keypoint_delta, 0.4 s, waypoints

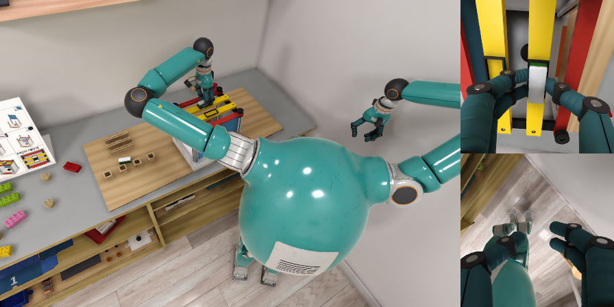R 585 735 683, -1 100 3, 98 1 -21, 31, tips 0 -25 145, 12 23 147, -12 23 147. L -52 734 826, 1 100 -3, -57 3 82, 13, tips 0 15 144, 12 -15 146, -12 -15 145. Base. Camera 1001, 6 79 61, 100 -8 0

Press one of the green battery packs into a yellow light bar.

R500500500504500500495500501t500501500i500499500m500499499 L500501500498500504503500496t500502500i500498500m500498500 B500500500
